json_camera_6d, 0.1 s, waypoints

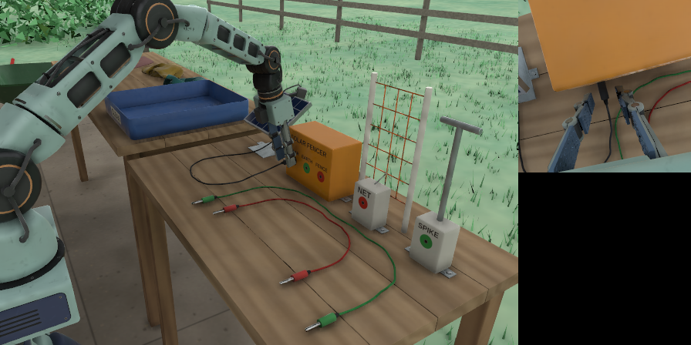R 71 -47 1185, 22 81 54, 51 38 -77, 42. Base. Camera 1415, 0 -90 -44
{"arm": {"position": [0.071, -0.047, 1.185], "rotation": [0.832, -0.447, 0.330, 0.510, 0.377, -0.773], "gripper": 0.042}, "base": [0.000, 0.000, 0.000]}

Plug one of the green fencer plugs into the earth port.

{"arm": {"position": [0.052, -0.066, 1.164], "rotation": [0.736, -0.505, 0.450, 0.648, 0.334, -0.684], "gripper": 0.042}, "base": [0.000, 0.000, 0.000]}
